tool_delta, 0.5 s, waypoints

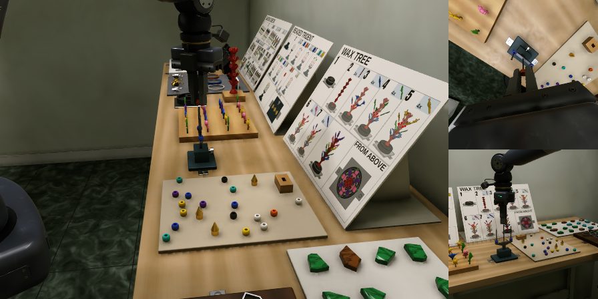R -63 254 817, 0 100 0, 89 0 -46, 12. Base. Camera 420, 0 43 90, 100 1 0

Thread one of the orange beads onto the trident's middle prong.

R501500522500500500488 B500500500
